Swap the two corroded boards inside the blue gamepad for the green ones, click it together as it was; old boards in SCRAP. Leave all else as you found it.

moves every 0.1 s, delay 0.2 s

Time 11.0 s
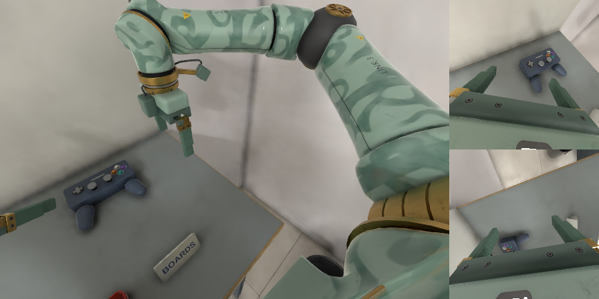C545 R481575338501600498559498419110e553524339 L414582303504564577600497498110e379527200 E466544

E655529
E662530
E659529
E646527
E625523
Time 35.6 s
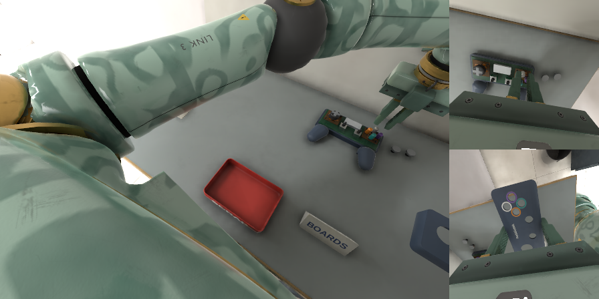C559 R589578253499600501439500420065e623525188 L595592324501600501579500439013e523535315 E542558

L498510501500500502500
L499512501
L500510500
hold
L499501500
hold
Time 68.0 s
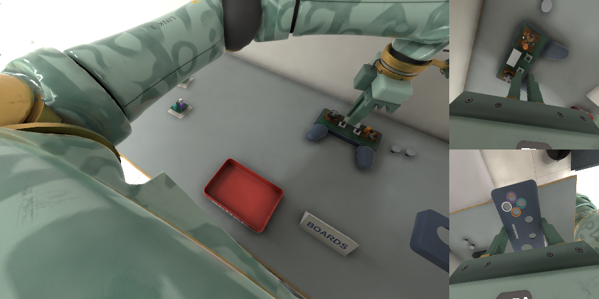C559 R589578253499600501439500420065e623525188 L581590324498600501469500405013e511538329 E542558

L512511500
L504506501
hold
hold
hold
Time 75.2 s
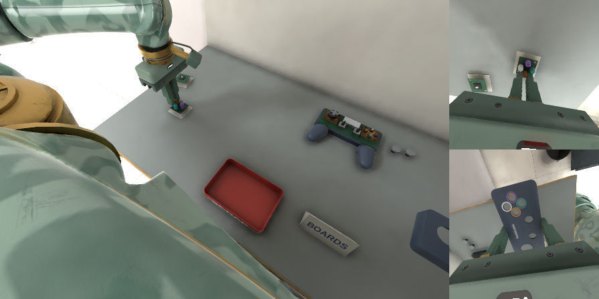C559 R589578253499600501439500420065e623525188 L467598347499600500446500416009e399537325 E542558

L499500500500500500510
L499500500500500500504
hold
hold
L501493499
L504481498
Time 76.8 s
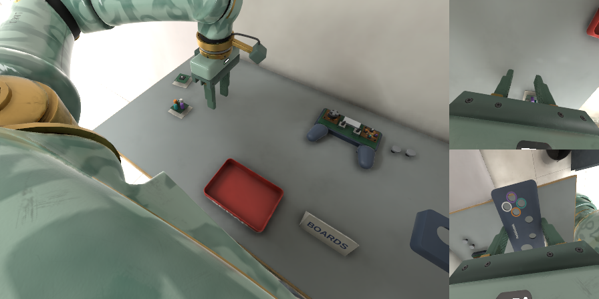C559 R589579253499600501439500420065e623525188 L504591340499600501444500417044e436542348 E542558

L554499488
L553499488500501499500
L553499488
L553499488501501499500
L553499489
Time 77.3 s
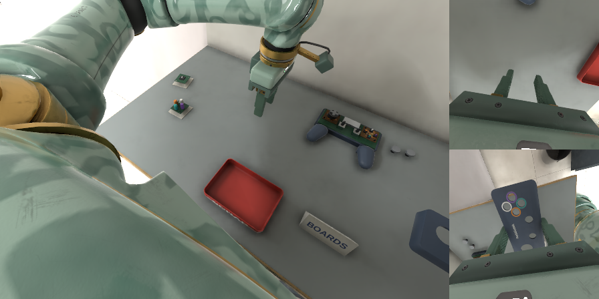C559 R589579253499600501439500420065e623525188 L532591334499600500443500418044e466541350 E542558

L553499489500501499500
L554499489
L554499489500501499500
L553499489
L553499489501501498500
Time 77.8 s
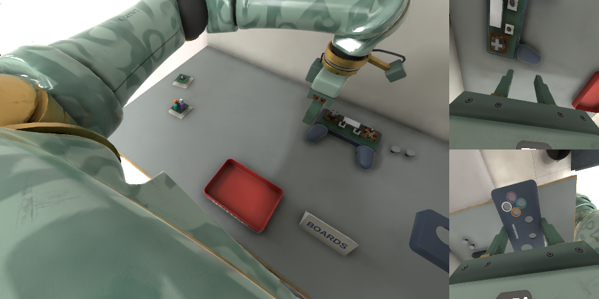C559 R589579253499600501439500420065e623525188 L560590328498600500442499418044e494541342 E542558

L552499490501501498500
L550500491
L540504493501501499500
L526510495
L512511499
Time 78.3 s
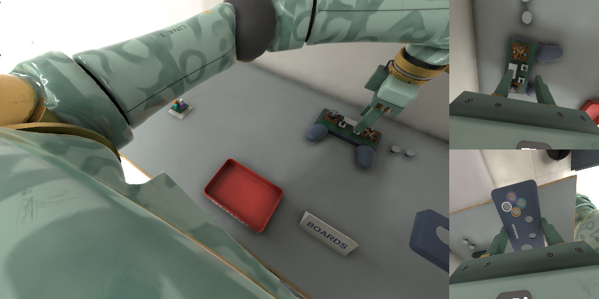C559 R589579253499600501439500420065e623525188 L587591323498600501441500419044e517540322 E542558

L504506501
hold
hold
hold
hold
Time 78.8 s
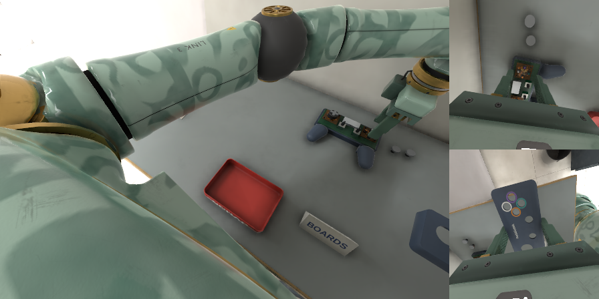C559 R589579253499600501439500420065e623525188 L592594322499600502441501420044e520542319 E542558

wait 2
L500506501
L500513502499499500500
L500515501
L500511500
L500506499
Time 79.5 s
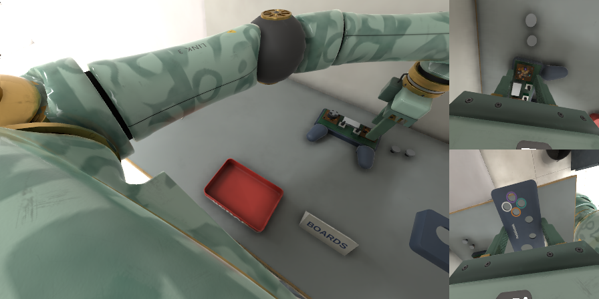C559 R589579253499600501439500420065e623525188 L592598322499600501441500419044e520544318 E542558

hold
hold
L500499500501500500489
hold
hold
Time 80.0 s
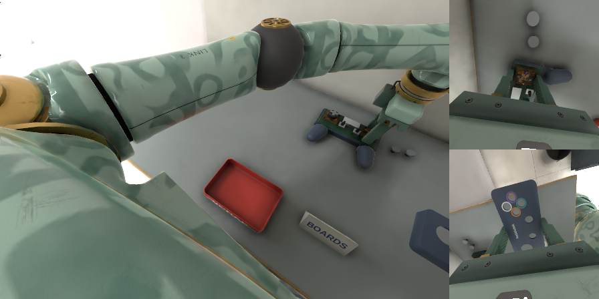C559 R589579253499600501439500420065e623525188 L592600322499600501441500419036e520545318 E542558

L499500500
L499500500500500500496
hold
hold
hold
hold
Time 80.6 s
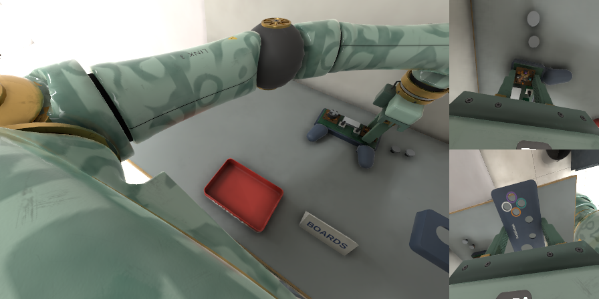C559 R589579253499600501439500420065e623525188 L592600322499600501441501419036e520545318 E542558

hold
L499500500
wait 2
L499488500
L497476499
L491471494
L481476489
L469487482
L458496477500500501500
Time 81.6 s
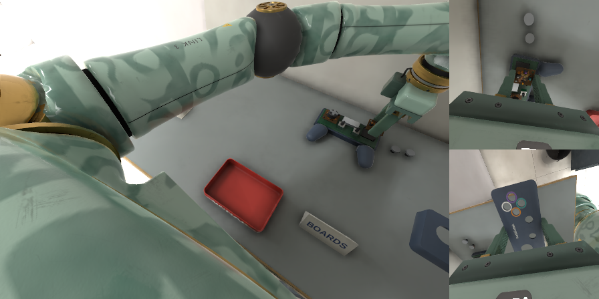C559 R589579253499600501439500420065e623525188 L588590320500600502441501419036e517541323 E542558

L453501474500500502500
L452502473
L453502472499499503500
L453502472
L453502473500500502500
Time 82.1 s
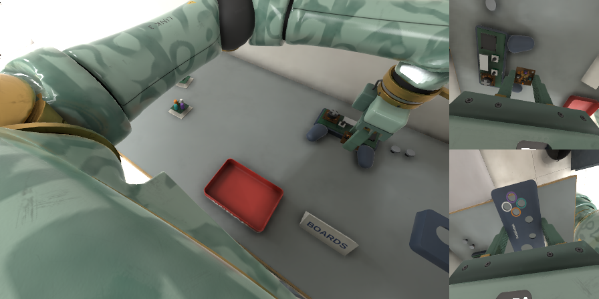C559 R589579253499600501439500420065e623525188 L566590307499600503442502419036e502539337 E542558

L453502473500500502500e483495511
L453501473500500502500e485495509
L453502473500500502500e487494507
L453502473500500502500e490492504
L454502473500499502500e493492503
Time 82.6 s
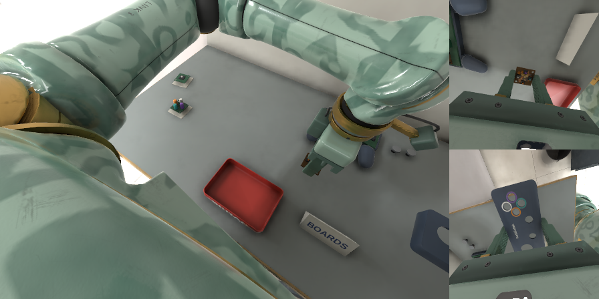C559 R589578253499600501439500420065e623525188 L542590293498600503442501419036e492535342 E542558

L460503477500499502500e497494501
L467506481500500502500
L478511487
L487515492
L495511496
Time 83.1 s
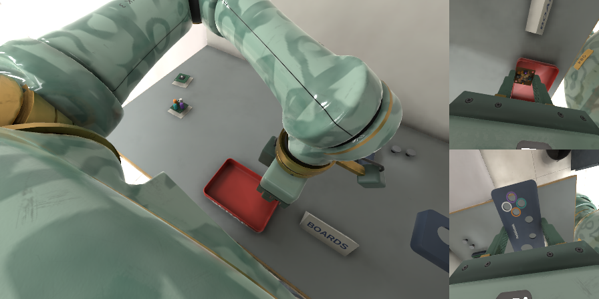C559 R589578253499600501439500420065e623525188 L524593283496600504442501418036e491533343 E542558

hold
hold
L499500500
hold
hold
hold
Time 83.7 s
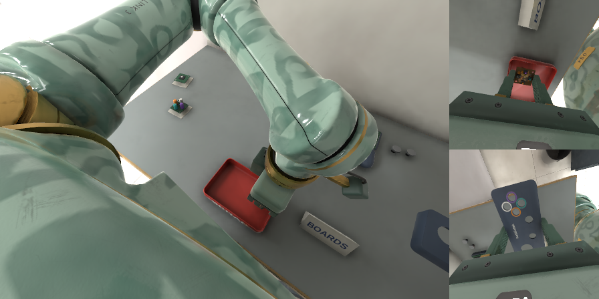C559 R589578253499600501439500420065e623525188 L523596282495600504442500419036e491535343 E542558

L500507496
L500513494
L500514496
L500511498
L499506499
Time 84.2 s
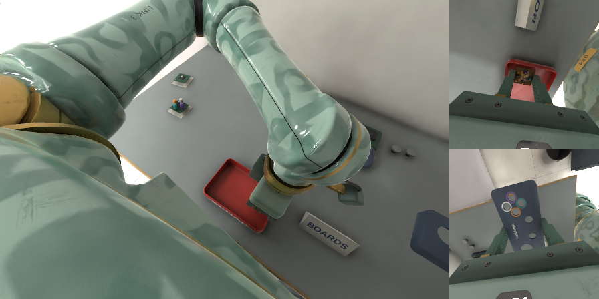C559 R589578253499600501439500420065e623525188 L523600280495600504442500418036e493538342 E542558

L499502500
hold
hold
L500499500500500500510
L500499499500500500506
